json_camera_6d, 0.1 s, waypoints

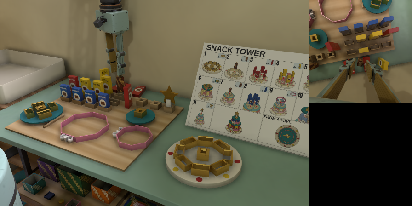R -161 -150 1255, 4 89 45, -65 -32 68, 42. Camera 551, -4 -89 -45
{"arm": {"position": [-0.161, -0.150, 1.255], "rotation": [-0.755, 0.322, -0.571, -0.655, -0.322, 0.684], "gripper": 0.042}}

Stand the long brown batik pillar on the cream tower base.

{"arm": {"position": [-0.160, -0.140, 1.259], "rotation": [-0.749, 0.325, -0.578, -0.662, -0.318, 0.679], "gripper": 0.042}}
